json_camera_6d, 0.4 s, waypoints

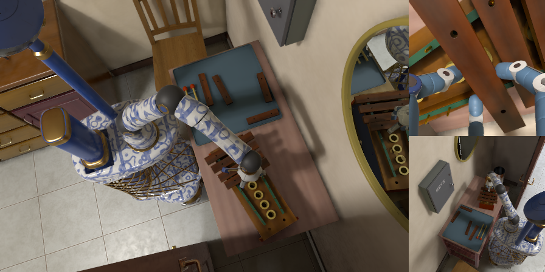R 181 160 1212, 12 30 94, 49 -84 21, 40, tips 0 -26 145, 28 16 146, -23 12 145. Base. Camera 1400, -11 -31 -94
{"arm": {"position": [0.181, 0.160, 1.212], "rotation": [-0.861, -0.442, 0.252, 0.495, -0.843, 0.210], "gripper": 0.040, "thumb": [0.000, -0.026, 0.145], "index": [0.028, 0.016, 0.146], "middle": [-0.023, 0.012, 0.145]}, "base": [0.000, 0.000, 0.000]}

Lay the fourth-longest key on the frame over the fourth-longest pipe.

{"arm": {"position": [0.182, 0.163, 1.219], "rotation": [-0.868, -0.442, 0.227, 0.487, -0.848, 0.208], "gripper": 0.025, "thumb": [0.000, -0.023, 0.144], "index": [0.018, 0.010, 0.143], "middle": [-0.017, 0.014, 0.144]}, "base": [0.000, 0.000, 0.000]}
